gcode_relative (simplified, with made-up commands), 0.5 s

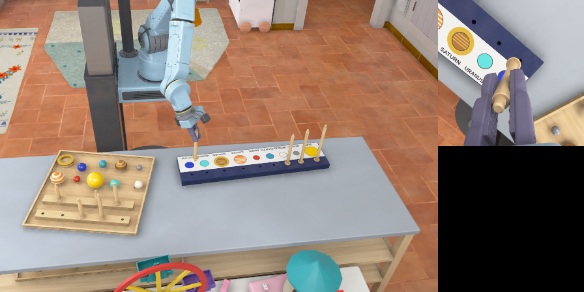R 176 -512 212, 34 -25 -91, -58 -81 1, 11. Camera 27 -1695 1199, 15 75 -65, 99 -15 5

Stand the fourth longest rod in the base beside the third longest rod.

G91 G1 X119.9 Y10.7 Z-11.8 A-0.2 B0.0 C11.4 S0.0
